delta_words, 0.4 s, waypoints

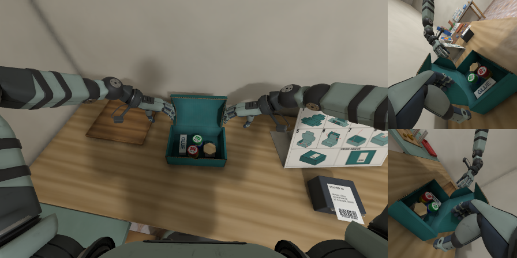R 159 476 374, -18 98 10, -97 -19 17, 66, tips 12 0 105, 17 79 105, 3 79 105, -10 79 102. L -122 474 394, 19 98 7, -98 20 -7, 66, tips 12 0 104, 18 -78 106, 4 -79 105, -10 -79 102. Base. Head 1 54. Camera 647, 0 81 59, 100 0 0

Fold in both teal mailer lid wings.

R right 50 up 16 near 3 tipnear 3 cw 14 tipleft 2 open 1t500499500m500501500r500500500 L left 51 up 16 away 3 tipnear 3 ccw 14 tipright 2 open 1t500499500i500499500m500500500r499499500 B500500500
